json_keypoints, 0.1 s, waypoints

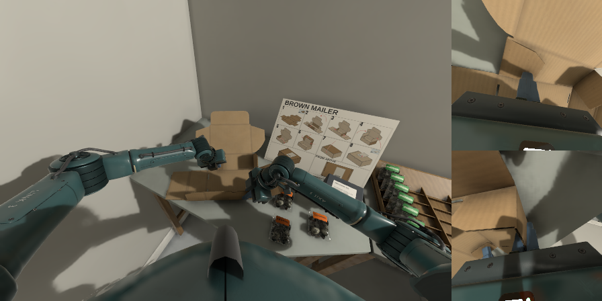R 419 -77 37, 11 41 -91, -99 -3 -13, 3. L 577 34 36, 42 -24 -87, 3 -96 28, 0. Base. Head 0 43. Camera 112 0 561, 73 0 -68, 0 -100 0
{"right": {"points": [405.2, -125.9, 145.7, 429.9, -76.7, 38.5, 407.4, -77.3, 35.4]}, "left": {"points": [526.7, 62.4, 140.7, 577.7, 24.2, 38.5, 577.0, 43.4, 32.9]}, "base": [0.0, 0.0, 0.000], "head": [-0.001, 0.750]}

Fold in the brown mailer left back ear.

{"right": {"points": [405.4, -126.0, 142.8, 428.8, -76.6, 35.5, 409.0, -77.2, 32.8]}, "left": {"points": [526.6, 62.8, 140.3, 577.6, 24.3, 38.3, 577.0, 43.5, 32.7]}, "base": [-0.1, 0.2, 0.001], "head": [-0.002, 0.744]}
